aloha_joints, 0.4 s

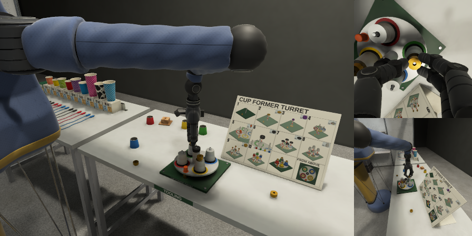R joints 89 58 -107 110 -74 -7 107, 663 -394 123, 0 -1 -100, 83 57 -1, 17, tips 0 -20 176, 15 20 178, -15 20 177. Torso joints 840. Base. Camera -248 -944 710, 75 53 -40, 57 -82 -2
[1.558, 1.021, -1.870, 1.927, -1.290, -0.120, 1.862, 0.11, 0.000, -0.020, 0.176, 0.015, 0.020, 0.178, -0.015, 0.020, 0.177, 0.840, 0.000, 0.000, 0.000]

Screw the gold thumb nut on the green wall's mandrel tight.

[1.530, 1.023, -1.825, 1.931, -1.315, -0.128, 2.651, 0.01, 0.000, -0.008, 0.172, 0.015, 0.011, 0.175, -0.015, 0.011, 0.175, 0.837, 0.000, 0.000, -0.001]
